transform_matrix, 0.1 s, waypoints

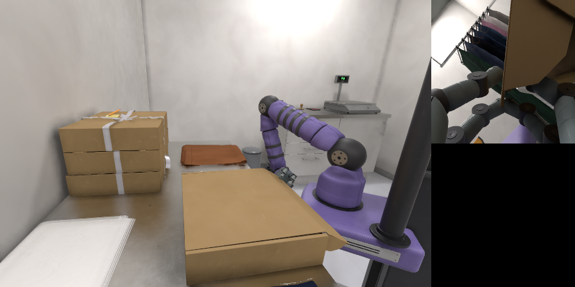R 242 83 48, -17 93 32, 49 36 -79, 1, tips 18 -7 144, 18 10 144, -18 5 145, -18 -4 145. Camera 171 792 398, 42 -86 -30, -89 -45 2
matrix: 0.853 0.492 -0.171 0.242 -0.024 0.364 0.931 0.083 0.521 -0.791 0.322 0.048; gripper: 0.001; thumb: 0.018 -0.007 0.144; index: 0.018 0.010 0.144; middle: -0.018 0.005 0.145; ring: -0.018 -0.004 0.145

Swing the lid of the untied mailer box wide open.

matrix: 0.854 0.492 -0.171 0.242 -0.024 0.364 0.931 0.083 0.520 -0.791 0.323 0.048; gripper: 0.000; thumb: 0.018 0.007 0.138; index: 0.018 -0.011 0.134; middle: -0.018 -0.019 0.131; ring: -0.018 0.019 0.131
